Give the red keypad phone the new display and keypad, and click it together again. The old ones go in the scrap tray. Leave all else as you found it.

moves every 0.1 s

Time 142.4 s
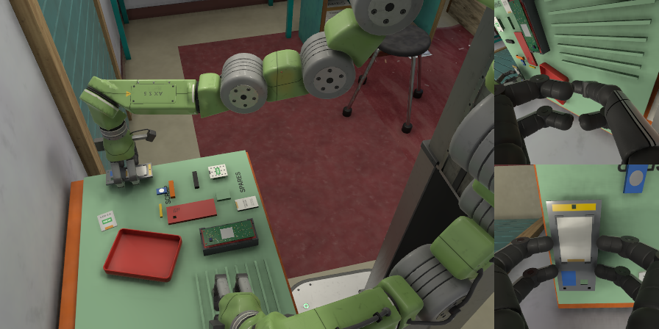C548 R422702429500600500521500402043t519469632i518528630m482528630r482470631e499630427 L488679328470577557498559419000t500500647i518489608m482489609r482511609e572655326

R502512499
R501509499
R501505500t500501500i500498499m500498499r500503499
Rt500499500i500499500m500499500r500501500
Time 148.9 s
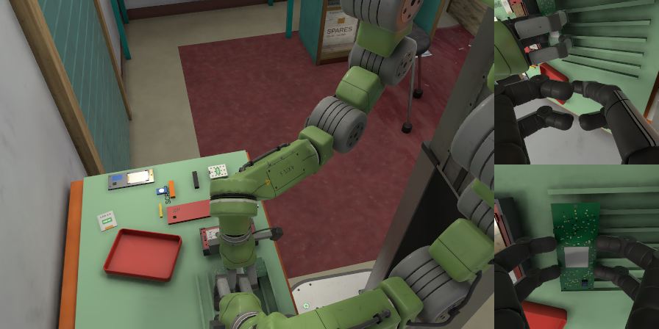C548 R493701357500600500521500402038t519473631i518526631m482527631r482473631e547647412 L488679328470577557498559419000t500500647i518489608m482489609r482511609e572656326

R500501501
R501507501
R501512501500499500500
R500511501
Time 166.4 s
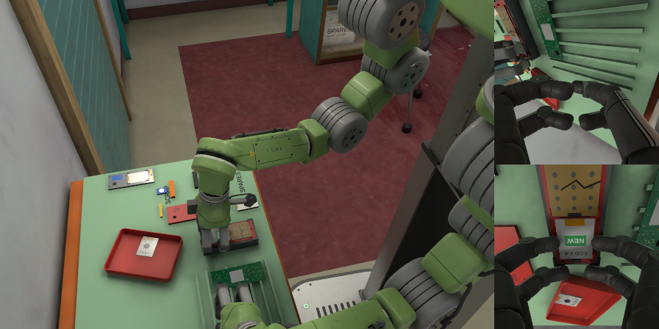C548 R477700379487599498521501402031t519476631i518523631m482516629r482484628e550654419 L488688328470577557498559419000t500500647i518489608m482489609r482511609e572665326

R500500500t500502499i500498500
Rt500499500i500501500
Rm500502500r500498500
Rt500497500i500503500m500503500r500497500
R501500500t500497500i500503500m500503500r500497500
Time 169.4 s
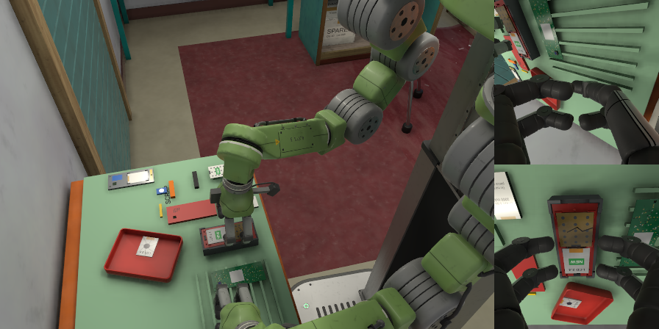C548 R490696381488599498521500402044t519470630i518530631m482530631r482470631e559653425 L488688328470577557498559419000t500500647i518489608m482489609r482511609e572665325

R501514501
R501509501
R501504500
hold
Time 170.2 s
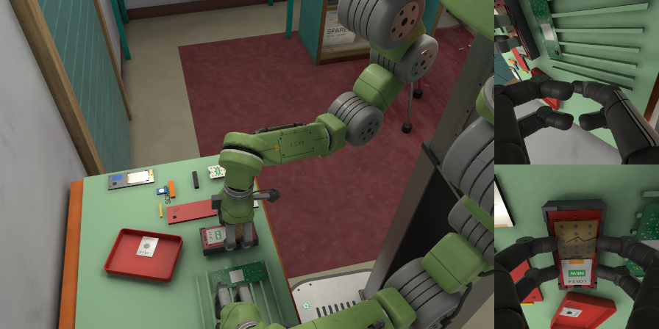C548 R490700381488599497521500402037t519474631i518527631m482527631r482473630e559655425 L488688328470577557498559419000t500500647i518489608m482489609r482511609e572665325

Rt500501500i500495500m500495500r500505500
Rt500499499i500499499m500499499r500501499
Rt500501498i500495498m500497498r500503498
Rm500497498r500503498
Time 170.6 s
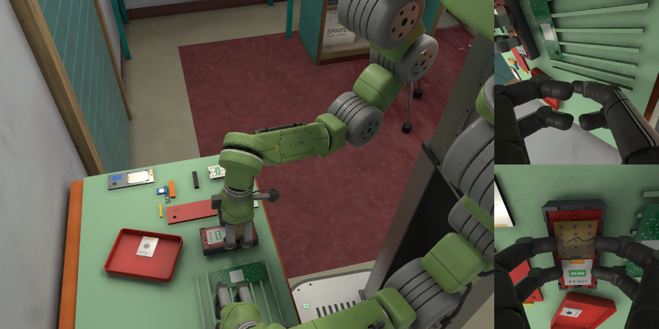C548 R490700381488599497521500402036t519473630i518525630m482523629r482477629e559655425 L488688328470577557498559419000t500500647i518489608m482489609r482511609e572665325

Rt500504499i500494498m500495499r500505499
hold
Rt500505499
hold
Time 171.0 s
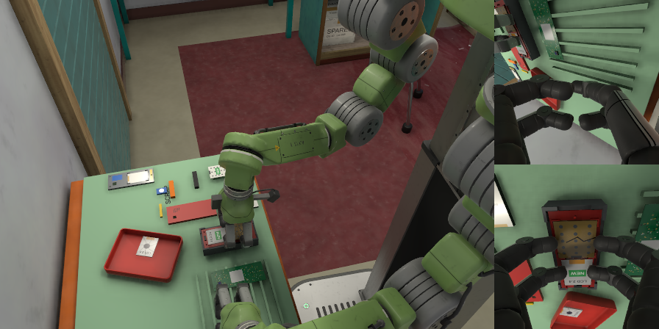C548 R490700381488599497521500402035t519474631i518525630m482519629r482481629e559655425 L488688328470577557498559419000t500500647i518489608m482489609r482511609e572665325

R501499501
R501495501
R500489500
R496480499500497499500
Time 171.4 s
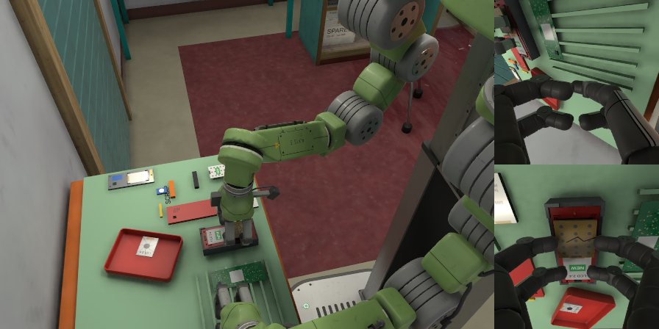C548 R489697381488599497521500402035t519474631i518525630m482519629r482481628e559654425 L488688328470577557498559419000t500500647i518489608m482489609r482511609e572665325

R490476497500493499500
R473483492500481500500
R456494487499470500500
R448499484499465500500
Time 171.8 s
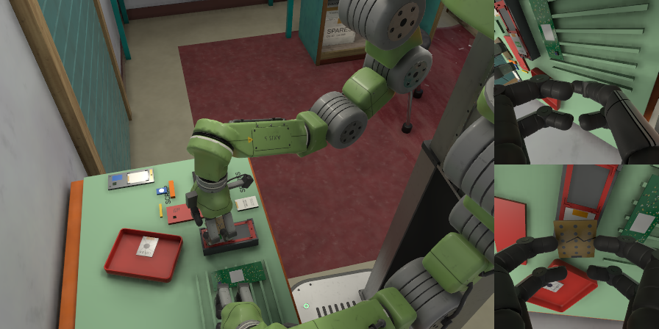C548 R475691377491599493552499415035t519474631i518525630m482519629r482481628e548650419 L488688328470577557498559419000t500500647i518489608m482489609r482511609e572665325

R447500484500463501500
R447499484499463501500
R448499484499464501500
R449501485499464502500
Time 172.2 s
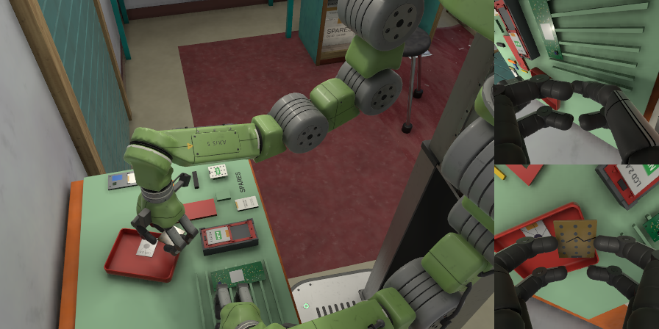C548 R452692369496599489589498455035t519474631i518525630m482519629r482481628e526643409 L488688328470577557498559419000t500500647i518489608m482489609r482511609e572665326

R453504485499465502500
R467512490499477502500
R483518495499489501500
R495514498
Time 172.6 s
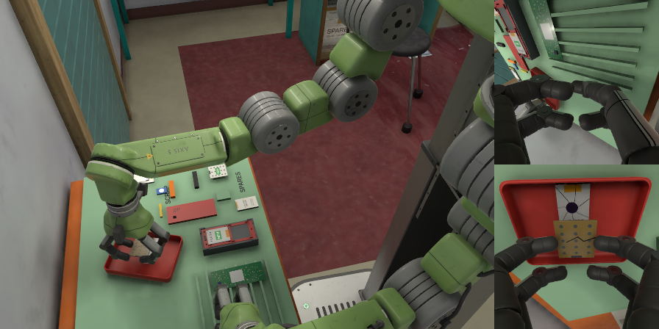C548 R439697366500599488599498484035t519474631i518525630m482519629r482481628e511637404 L488688327470577557498559419000t500500647i518489608m482489609r482511609e572665326

hold
hold
R501500501
hold
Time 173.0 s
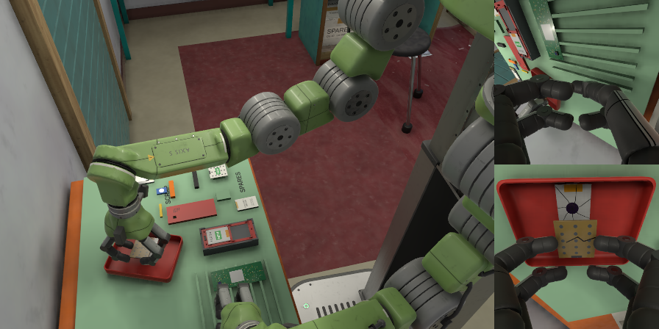C548 R440698366499599488599499483035t519474631i518525630m482519629r482481628e511638404 L488688328470577557498559419000t500500647i518489608m482489609r482511609e572665326

hold
hold
R500499501
hold
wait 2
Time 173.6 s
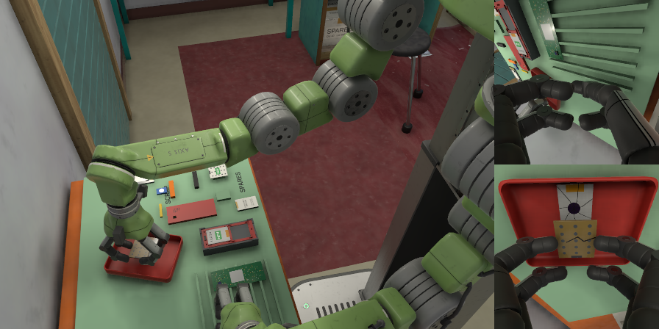C548 R439698366499599488599499483035t519474631i518525630m482519629r482481628e511638404 L488688328470577557498559419000t500500647i518489608m482489609r482511609e572665326

R503509500500500501500
R504517499501501502500
R503515499501501502500
R502509500t500504499i500495499
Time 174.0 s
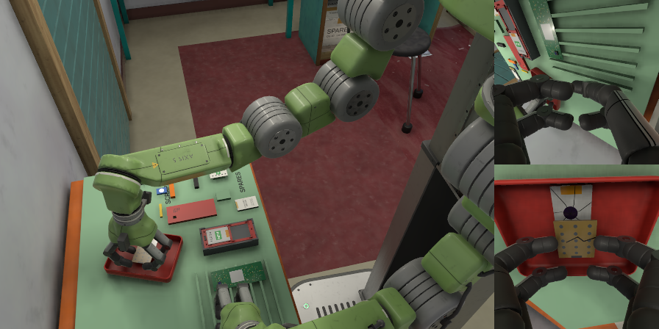C548 R440703365497599489598501482035t519474631i518525630m482519629r482481628e512641404 L488688328470577557498559419000t500500647i518489608m482489609r482511609e572665326

R502505501t500501500i500498500
R501502501t500499500i500501500m500501500r500499500
Rt500498500m500502500r500498500
Rt500497500i500503500m500503500r500497500
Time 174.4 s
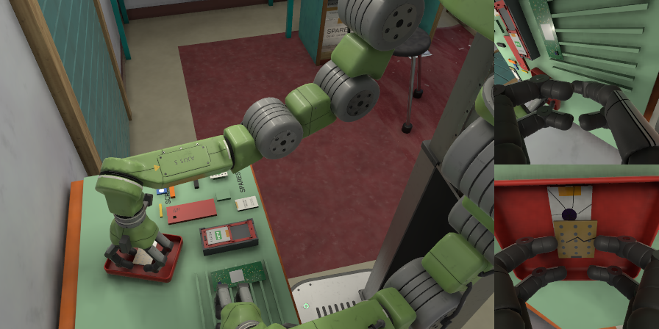C548 R440705365497599489598501482037t519473631i518526631m482520629r482480629e513641404 L488688328470577557498559419000t500500647i518489608m482489609r482511609e572665326

Rt500497500i500503500m500503500r500497500
Rt500496500i500504500m500504500r500496500
Rt500499500i500502500m500506501r500494501
hold
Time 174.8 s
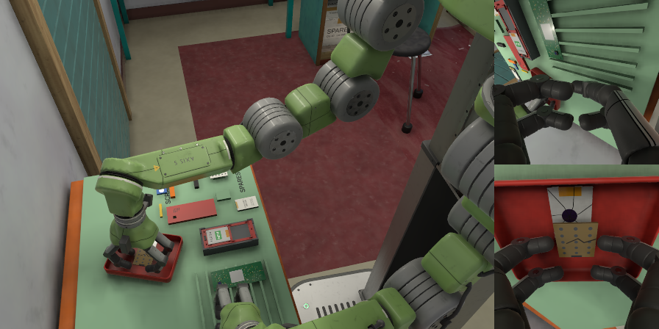C548 R440705365497599489598501482044t519469631i518529631m482524629r482476629e513641404 L488688327470577557498559419000t500500647i518489608m482489609r482511609e572665326

Rm500504502r500496502
Rm500503501r500497501
hold
Rt500501499
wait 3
R502499501
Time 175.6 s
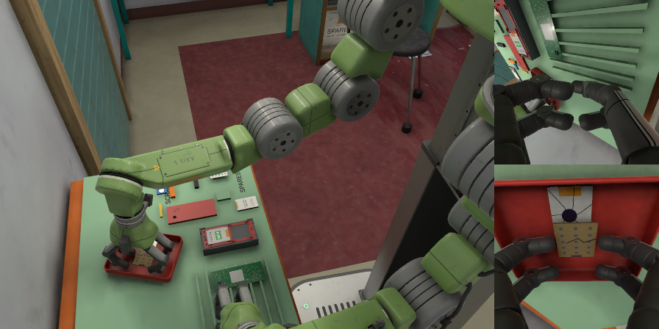C548 R440705365497599489598501482042t519471630i518529631m482529630r482471630e513641404 L488688328470577557498559419000t500500647i518489608m482489609r482511609e572665326

hold
hold
hold
R500495500
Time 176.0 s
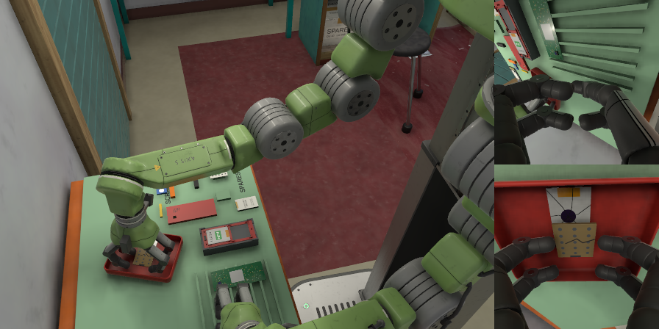C548 R440705365497599489598501482042t519471630i518529631m482529630r482471630e513642404 L488688328470577557498559419000t500500647i518489608m482489609r482511609e572665326

R500491500
R501490501
R502492501
R501494500
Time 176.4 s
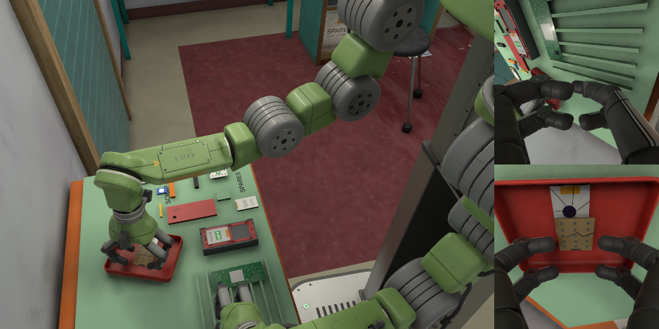C548 R440701365496599489598501482042t519471630i518529631m482529630r482471630e513640404 L488688328470577557498559419000t500500647i518489608m482489609r482511609e572665326

hold
Re498507500
Re498514500 Le499498499
R501495502t500499500m500501500r500499500
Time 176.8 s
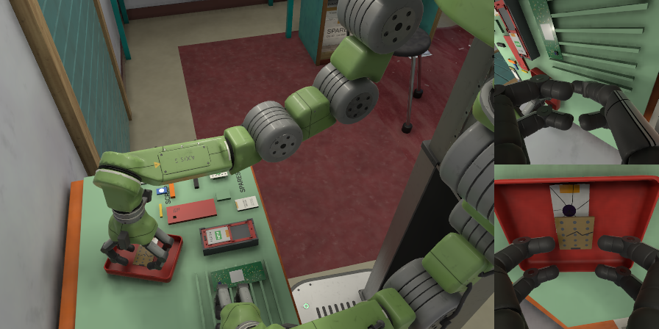C548 R440700365497599489598501482042t519471630i518529631m482529630r482471630e513644404 L488688327470577557498559419000t500500647i518489608m482489609r482511609e572665326

R501487503e499503500 Le500496500
R508487513500506500500
R516491529500515500500
R523497542500521500500
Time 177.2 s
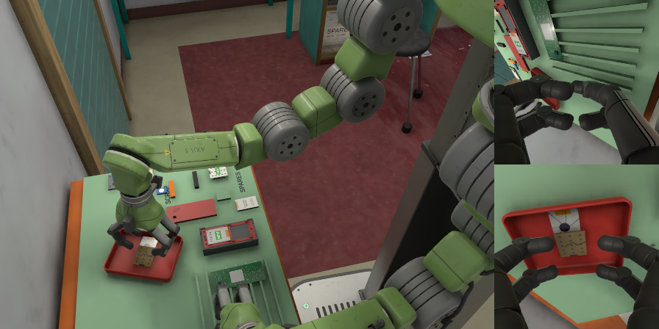C548 R445696374494599489595502468043t519470630i518529631m482530630r482470630e517647408 L488688327470577557498559419000t500500647i518489608m482489609r482511609e572664326

R525499547500524499500
R526500548500525499500
R525500548500524499500
R525501548500524499500
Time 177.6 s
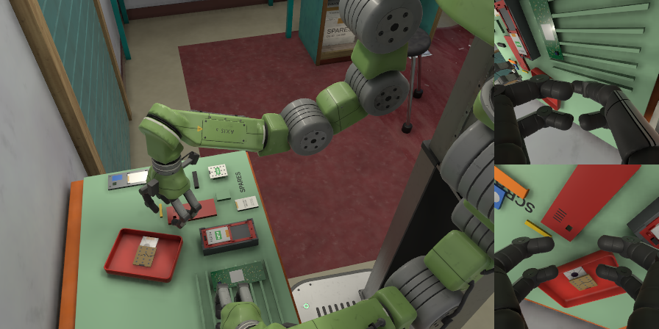C548 R455696395491599491577501436043t519470630i518529631m482530630r482470630e532653418 L488688328470577557498559419000t500500647i518489608m482489609r482511609e572664326

R525501547500524499500
R526500547500524499500
R526500548501525499500e530503512
R525500548501525499500e528501509
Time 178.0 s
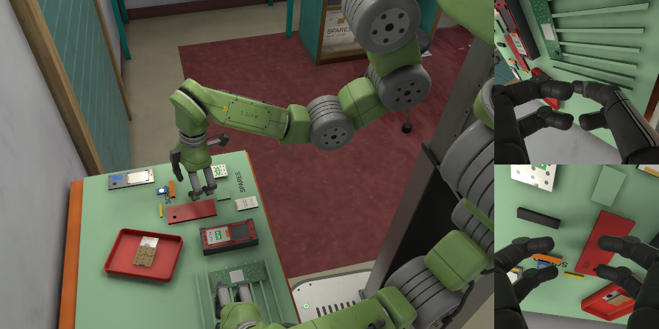C548 R466696415488599494549500413043t519470630i518529631m482530630r482470630e546656424 L488688328470577557498559419000t500500647i518489608m482489609r482511609e572664326

R525501547500524499500e527502506
R522504541500521500500e522502504
R516508530501516500500
R510508518501509499500
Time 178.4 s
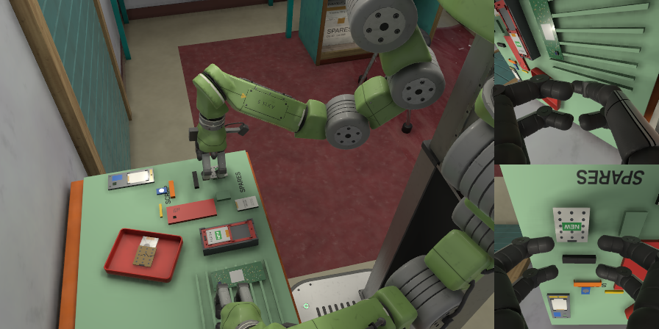C548 R474698431487599497523500403043t519470630i518529631m482530630r482470630e556658426 L488688328470577557498559419000t500500647i518489608m482489609r482511609e572664326

R505504507501504499500
hold
hold
hold
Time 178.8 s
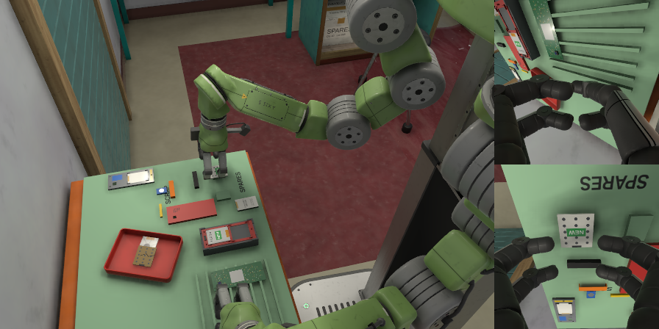C548 R475699432488599498521500402043t519470630i518529631m482530630r482470630e556658426 L488688328470577557498559419000t500500647i518489608m482489609r482511609e572664326

R500507501
R500514501
R500513500
R501509500
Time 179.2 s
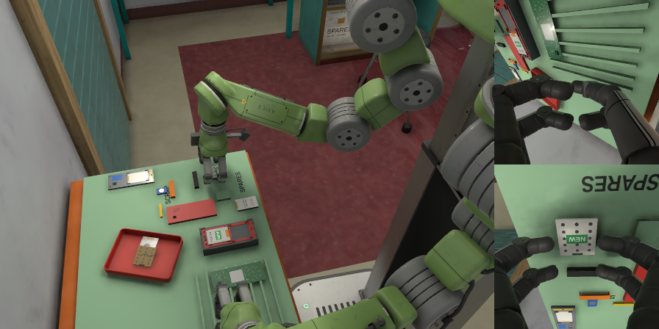C548 R475704432488599498521500402043t519470630i518529631m482530630r482470630e557659426 L488688328470577557498559419000t500500647i518489608m482489609r482511609e572664326

R501504500
hold
hold
Rt500506500i500495500m500495500r500505500
hold
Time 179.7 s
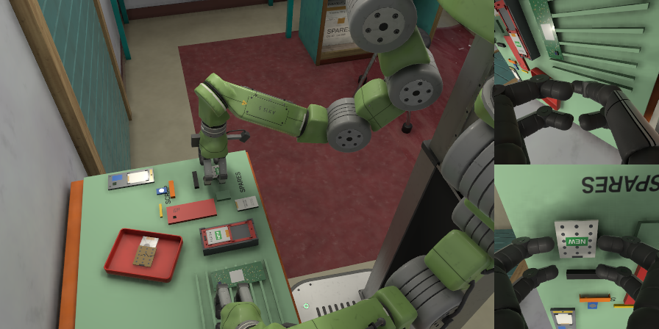C548 R475705432488599498521500402041t519471630i518529631m482529630r482471630e557660426 L488688328470577557498559419000t500500647i518489608m482489609r482511609e572664326

Ri500495500m500495500
Rt500498500i500499500m500495500r500505500
R501500500t500499499i500496498m500498499r500502499
Rt500501498i500494497m500497498r500504498
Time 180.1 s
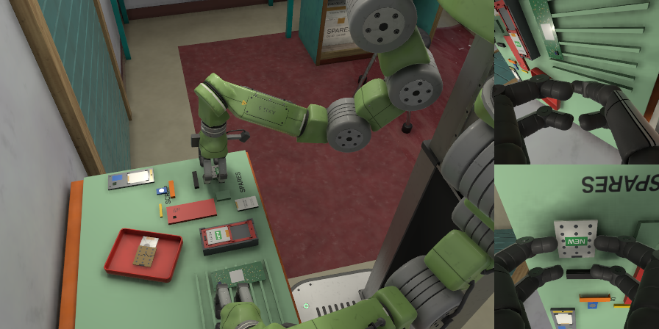C548 R475705432488599498521500402036t519473630i518525630m482523630r482477630e557660426 L488688328470577557498559419000t500500647i518489608m482489609r482511609e572664326

Rt500504499i500493498m500496498r500504498
hold
Rt500505499
Rr500501500
hold
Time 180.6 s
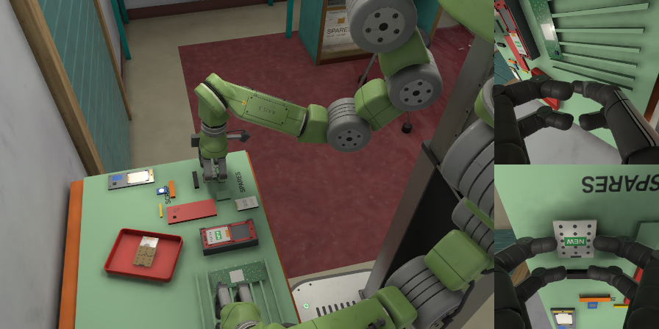C548 R475704432488599498521500402035t519473631i518525631m482519628r482481628e557660426 L488688328470577557498559419000t500500647i518489608m482489609r482511609e572664326

hold
R501493500
R501485499
R502475495
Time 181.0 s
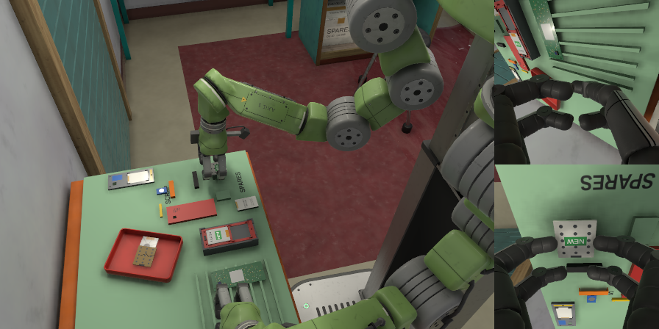C548 R475701431488599498521500402035t519473631i518525631m482519628r482481628e556659426 L488688328470577557498559419000t500500647i518489608m482489609r482511609e572664326

R505470487
R510479472
R514492459
R515498453
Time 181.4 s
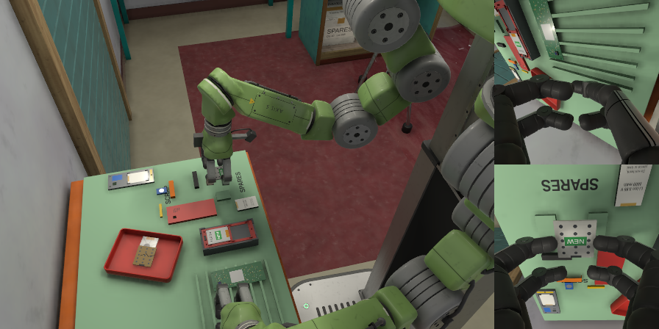C548 R478693420488599498521501402035t519473631i518525631m482519628r482481628e559656426 L488688328470577557498559419000t500500647i518489608m482489609r482511609e572664326

R515500452
R515500452
R515500452
R515500453
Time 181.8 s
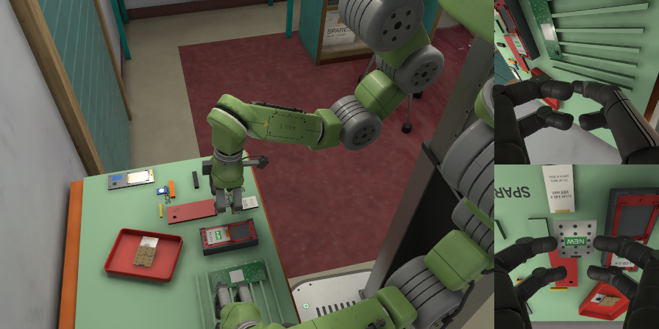C548 R485693396488599498521501402035t519473631i518525631m482519628r482481628e560658425 L488688328470577557498559419000t500500647i518489608m482489609r482511609e572664326

R515500455
R513502463
R508503474
R505502487
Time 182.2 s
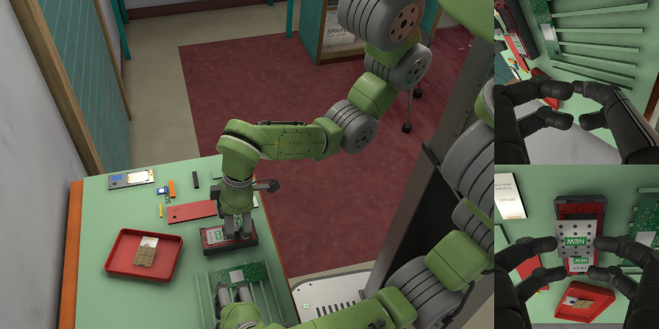C548 R490694382488599498521501402035t519474631i518525631m482519628r482481628e557659424 L488688327470577557498559419000t500500647i518489608m482489609r482511609e572664326

R502500496
hold
hold
R500506499497499499500
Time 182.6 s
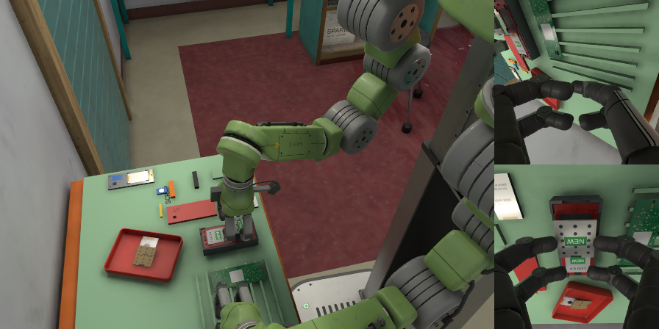C548 R490694381488599497521500402035t519474631i518525631m482519628r482481628e557659423 L488688328470577557498559419000t500500647i518489608m482489609r482511609e572664326

R499511498495499499500
R500511499
R501509500
R501506501
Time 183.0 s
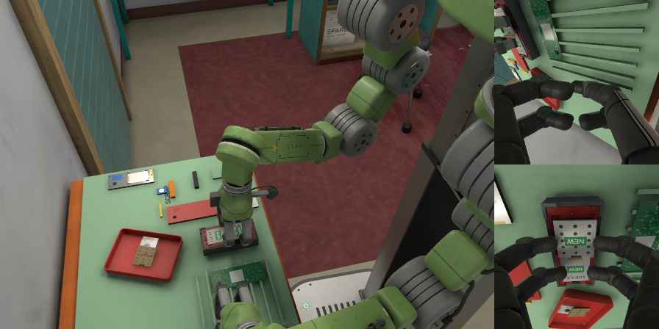C548 R489699381489599493522496402035t519473631i518525631m482519628r482481628e558662424 L488688328470577557498559419000t500500647i518489608m482489609r482511609e572664326

R501503501
R501501501
R502501502
hold
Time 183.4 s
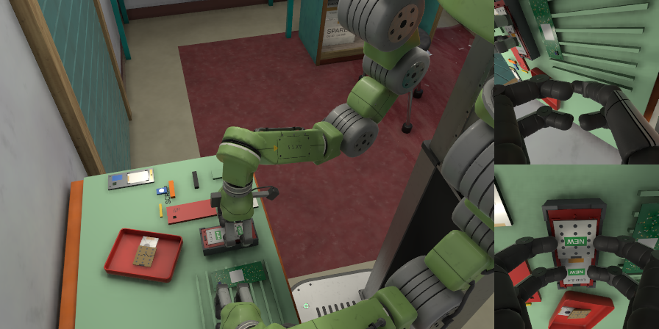C548 R490700381489599493522496403035t519474631i518525631m482519628r482481628e558662424 L488688328470577557498559419000t500500647i518489608m482489609r482511609e572664326

R502500502
R501500501502500501500
R501501500505500502500
hold
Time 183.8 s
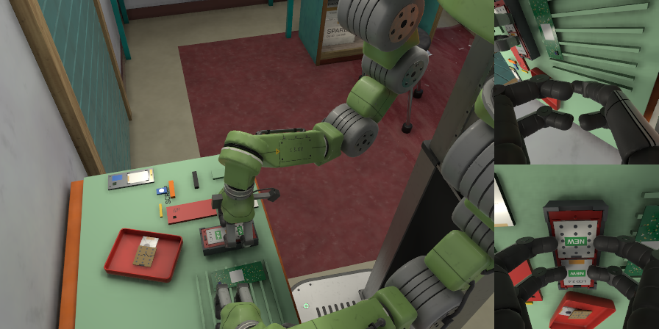C548 R490700381487599498522500402035t519474631i518525631m482519628r482481628e558662424 L488688328470577557498559419000t500500647i518489608m482489609r482511609e572664326

R500500500t500503499i500495498
R500500500t500501500i500498500
Rt500499500i500501500m500501500r500499500
Ri500502500m500502500r500498500
Rt500498499i500503500m500503500r500497500
Rt500497499i500504500m500503500r500497500
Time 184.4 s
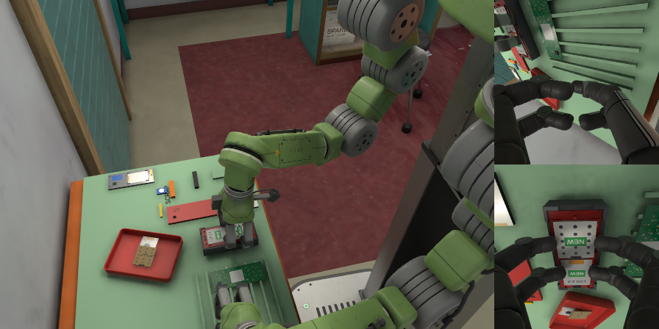C548 R490700381487599498522501402037t519473631i518526631m482521628r482479628e558662424 L488688328470577557498559419000t500500647i518489608m482489609r482511609e572664326

Rt500495500i500506501m500507501r500493501
Rt500498500i500506500m500507501r500493501
Ri500505500m500506501r500494501
Rt500501500i500500499m500504501r500496501
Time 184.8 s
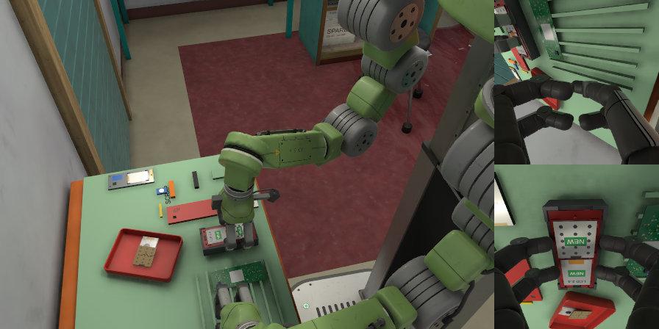C548 R490700381487599498522500402046t519469630i518532631m482527629r482473629e558662424 L488688328470577557498559419000t500500647i518489608m482489609r482511609e572664326

Ri500498500m500502501r500498501
hold
hold
R501494500t500498500i500501500m500502500r500497500
R501490498500500499500
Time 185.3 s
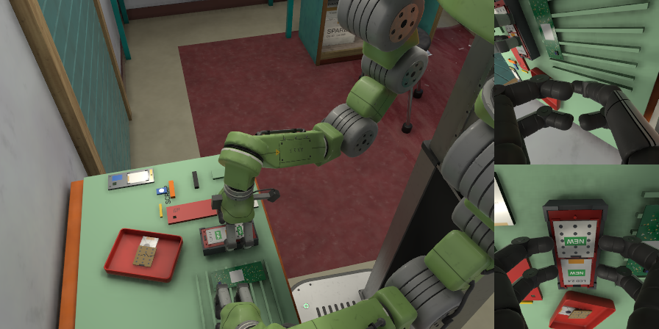C548 R490699381487599498522500402045t519469630i518531631m482530630r482470630e558662424 L488688328470577557498559419000t500500647i518489608m482489609r482511609e572664326

R503491484501500497500
R505494468501499495500
R506497456501499494500
R507500453501500493500
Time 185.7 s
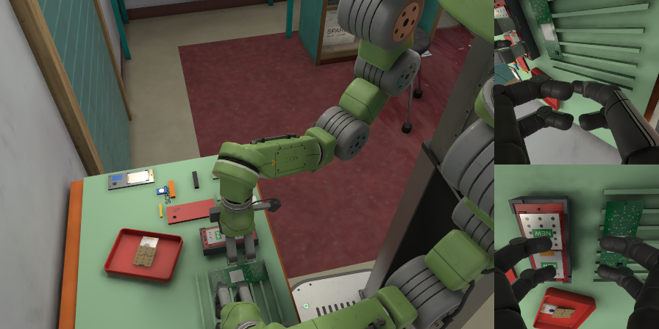C548 R491697372493600499523501403048t519468630i518532631m482531630r482468630e550659417 L488688328470577557498559419000t500500647i518489608m482489609r482511609e572664326

R506505463500500494500e483495478
R504510476500500496500e490498487
R503507489
R502502498
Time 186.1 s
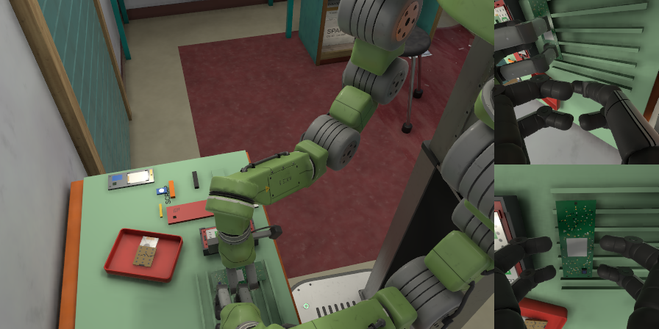C548 R493700357501600501523501403048t519468630i518532631m482531630r482468630e545658410 L488688327470577557498559419000t500500647i518489608m482489609r482511609e572664326

hold
hold
hold
hold
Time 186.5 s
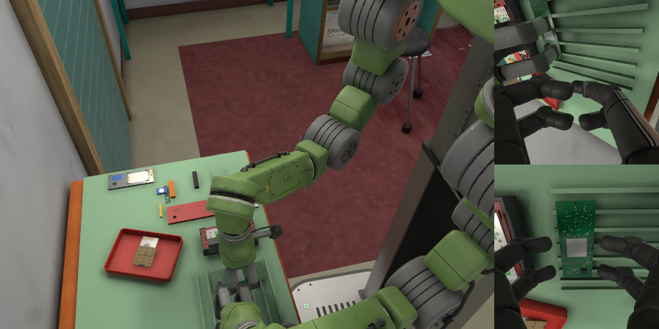C548 R493700357500600500523500403048t519468630i518532631m482531630r482468630e545658410 L488688327470577557498559419000t500500647i518489608m482489609r482511609e572664326

R501508501
R501515501
R500514500
R500509500
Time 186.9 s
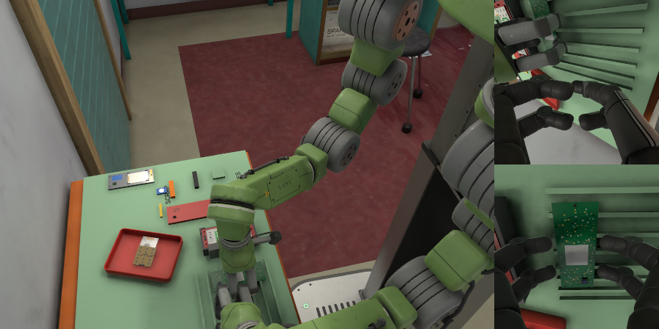C548 R493705357500600500523500403048t519468630i518532631m482531630r482468630e545660410 L488688327470577557498559419000t500500647i518489608m482489609r482511609e572664326

R501504501499500501500
hold
hold
Rt500502500i500497500m500498500r500503500
Rt500505500i500495500m500495500r500505500
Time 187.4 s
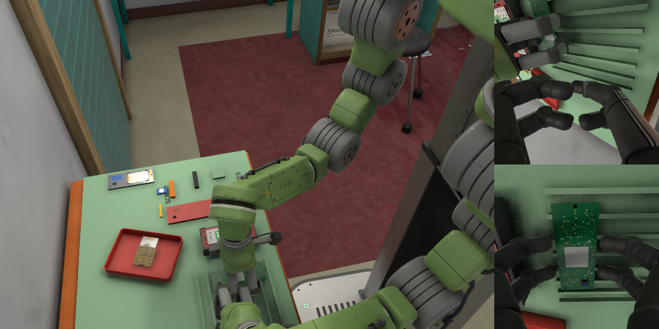C548 R493706357500600499523499403047t519468630i518531630m482531630r482468630e546661411 L488688327470577557498559419000t500500647i518489608m482489609r482511609e572664326

hold
Rt500506500i500495500m500495500r500505500
Ri500496500m500496500r500504500
Rt500499500i500499500m500499500r500500501
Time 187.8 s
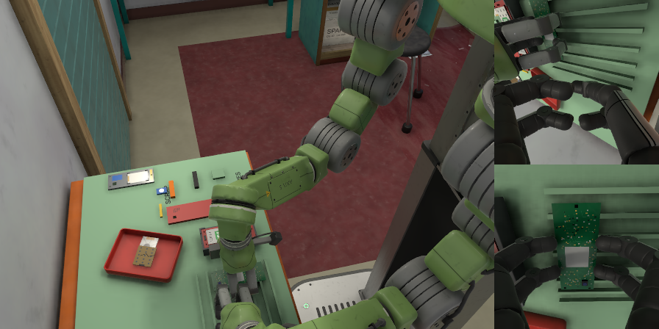C548 R493706357500600499523499403038t519473631i518527631m482527631r482473630e546661411 L488688327470577557498559419000t500500647i518489608m482489609r482511609e572664326

Rt500501499i500496499m500496499r500503499
Rt500503498i500494498m500494498r500505498
Rt500503499m500495498
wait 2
R501495501
R501487501
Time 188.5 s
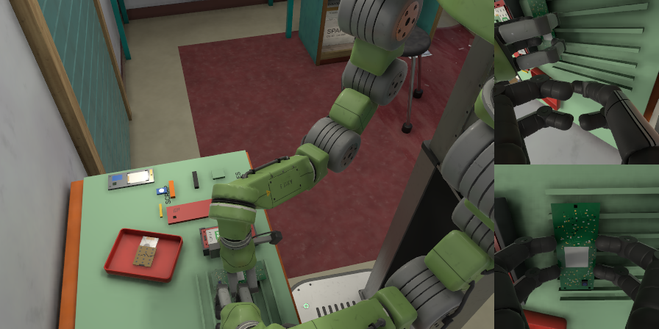C548 R493704357500600500523500403038t519472631i518527631m482527630r482473631e546661411 L488688327470577557498559419000t500500647i518489608m482489609r482511609e572664326

R500476502
R499471506
R496476520
R493486535
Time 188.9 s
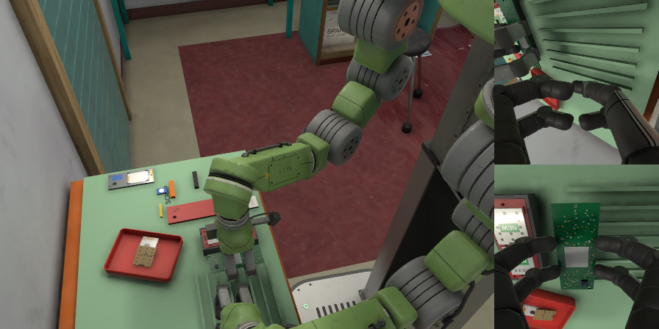C548 R492694363499600499523499403038t519472631i518527631m482527630r482473631e546656412 L488688327470577557498559419000t500500647i518489608m482489609r482511609e572664326

R491494543500501499500
R490498542e510491516 Le500501500
R492502534501501500500
R496504523
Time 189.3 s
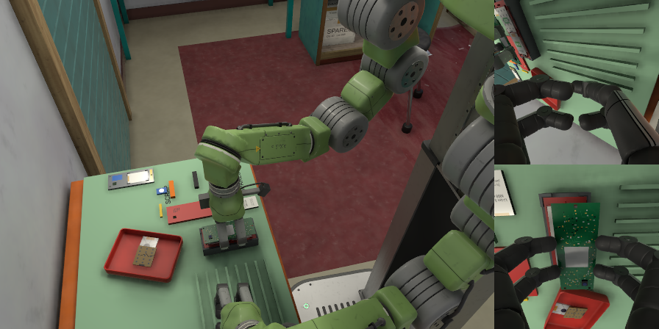C548 R488694379500600499521499402038t519472631i518527631m482527630r482473631e550653419 L488688328470577557498559419000t500500647i518489608m482489609r482511609e572664326

R498503512
hold
hold
hold
